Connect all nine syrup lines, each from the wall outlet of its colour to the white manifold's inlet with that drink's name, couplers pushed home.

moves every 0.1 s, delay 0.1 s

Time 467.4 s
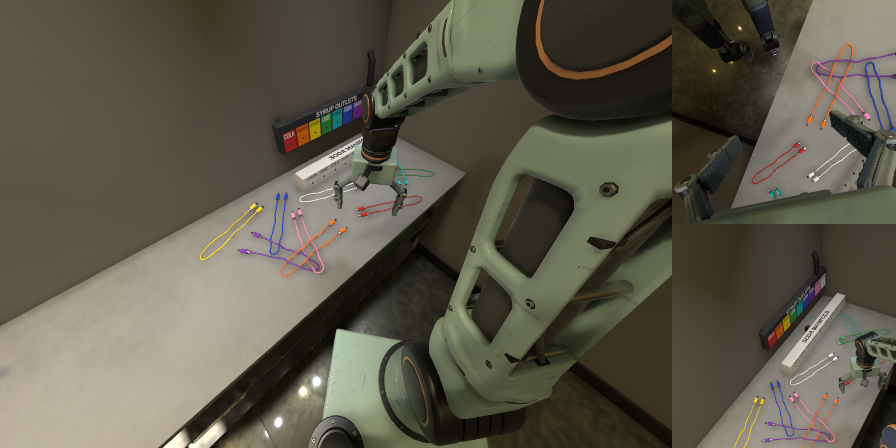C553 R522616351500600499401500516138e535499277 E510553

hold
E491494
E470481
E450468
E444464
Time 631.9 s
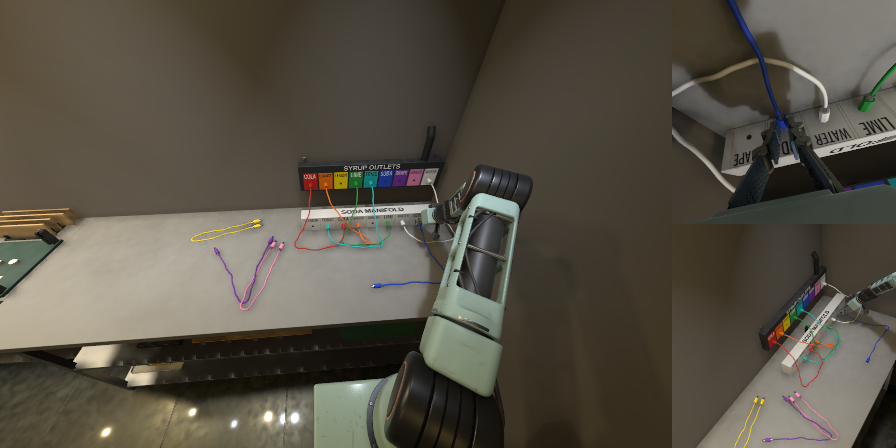C544 R597675434494579561400499492014e572560333 E496544

R499499506501500500500
hold
hold
R499498506502500500500
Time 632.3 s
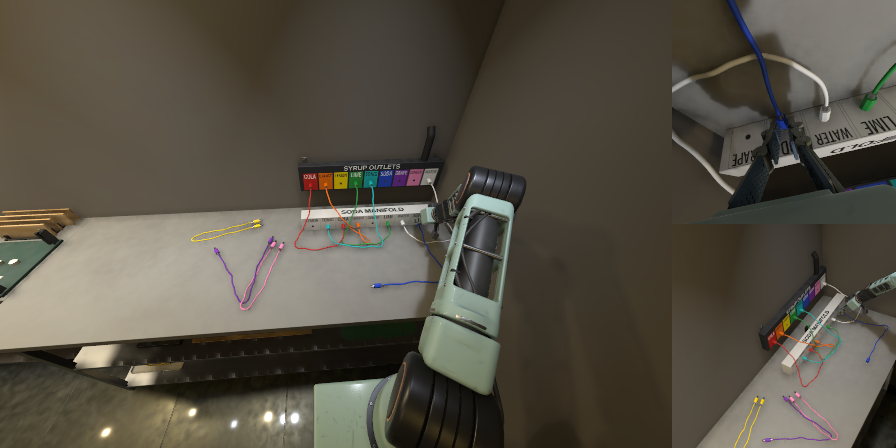C544 R597676435494579561400499492014e572561333 E496544

R499498508
R499497507
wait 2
R500498504
R500498503501500500500
R500499501500500500500
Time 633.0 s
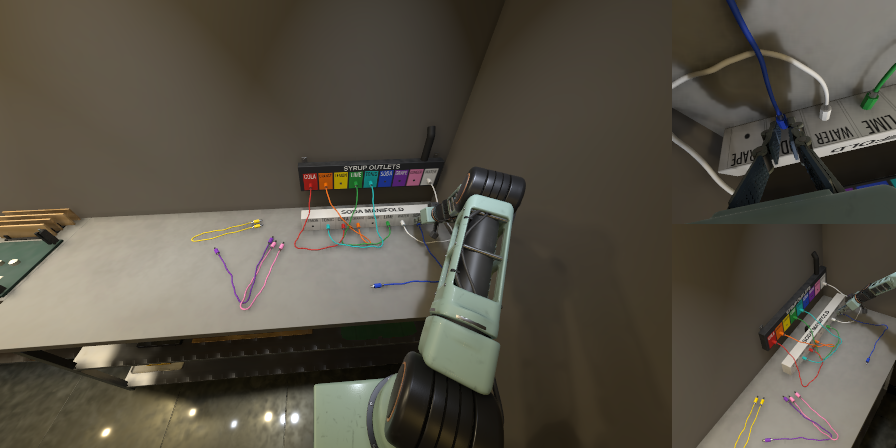C544 R597676436494578562400499492014e572561334 E496544

R500499500500500500510
R500499500500500500507
hold
hold
hold
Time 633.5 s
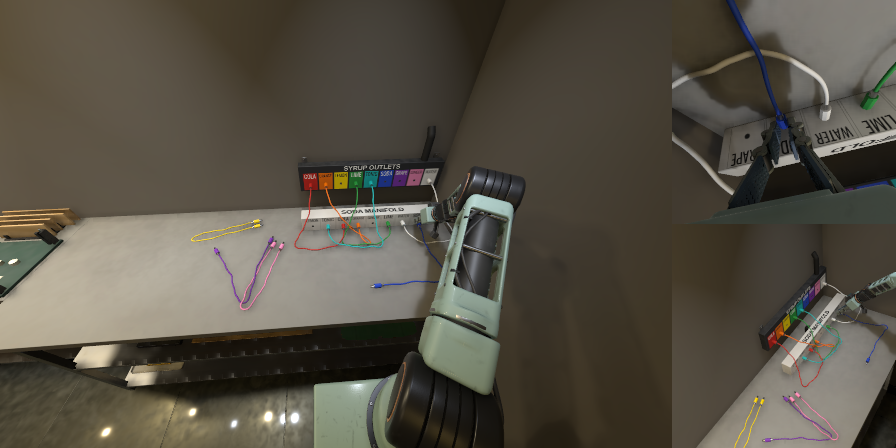C544 R597676436494579562400499492014e572561333 E496544

hold
hold
hold
R501501499
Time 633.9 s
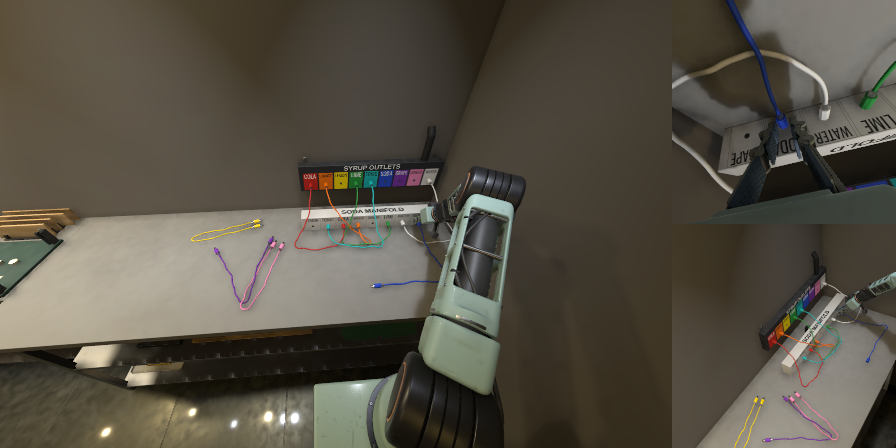C544 R597675436494579562400499492021e572561333 E496544

R501503495503500500500
R500503490506499501500
R501500492505499501500
R500498497502500500500
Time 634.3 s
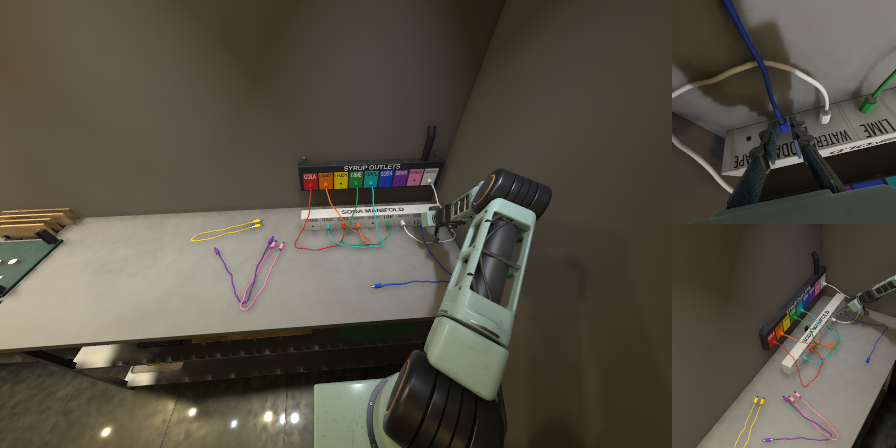C544 R597676433494575566400499492021e581561328 E496544

hold
hold
hold
R500500500500500500478
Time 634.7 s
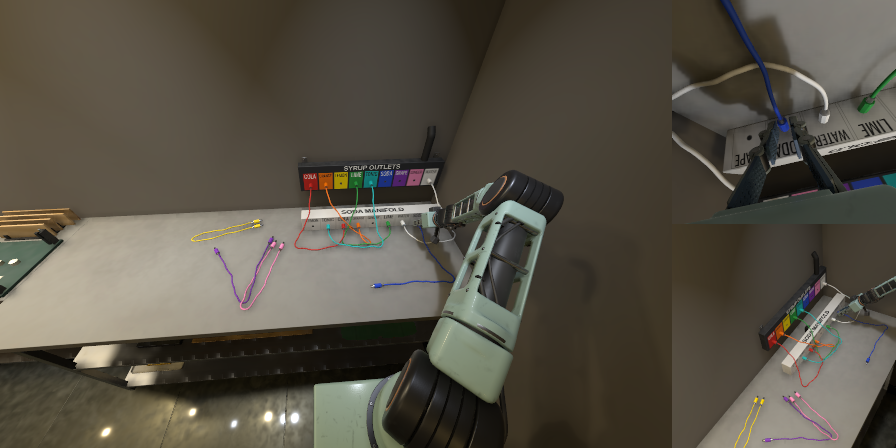C544 R597676433494575566400499492021e582561327 E496544

hold
hold
hold
hold
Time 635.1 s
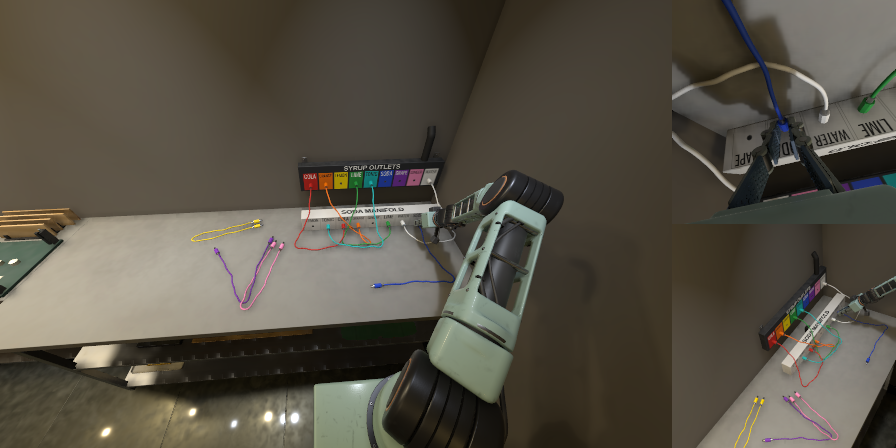C544 R597676433494575566400499492015e582561327 E496544

hold
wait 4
R500501499
hold
hold
